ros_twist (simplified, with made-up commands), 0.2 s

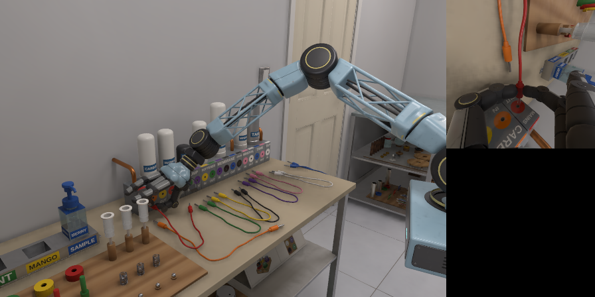R 925 189 853, 38 62 -68, 19 67 72, 7, tips 0 -18 157, 30 103 173, 0 13 160, -30 96 176. Base. Camera 244 987 1415, 43 -84 -33, -89 -46 0

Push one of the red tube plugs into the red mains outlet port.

twist: {linear: {x: 0.027, y: -0.013, z: -0.005}, angular: {x: 0.01, y: -0.02, z: 0.00}}
gripper: {position: 0.000}
thumb: {thumb_x: 0.000, thumb_y: 0.000, thumb_z: 0.000}
index: {index_x: 0.000, index_y: 0.000, index_z: 0.000}
middle: {middle_x: 0.000, middle_y: 0.000, middle_z: 0.000}
ring: {ring_x: 0.000, ring_y: 0.000, ring_z: 0.000}
cmd_vel: {linear: {x: 0.000, y: 0.000}, angular: {z: 0.00}}
